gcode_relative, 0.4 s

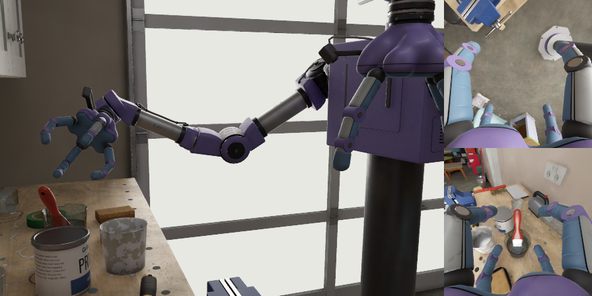R 834 -242 241, 53 75 -40, 42 -64 -64, 122, tips 0 -71 179, 70 0 179, 0 70 179, -70 0 179. L 444 406 319, 0 0 -100, 0 -100 0, 195, tips 0 110 179, 110 0 179, 0 -110 179, -110 0 179. Camera 936 834 420, -42 -89 -15, -90 43 0

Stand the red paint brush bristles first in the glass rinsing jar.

T1 G91 G1 X-1.1 Y-1.4 Z1.7 A0.0 B0.0 C0.0 S124.7
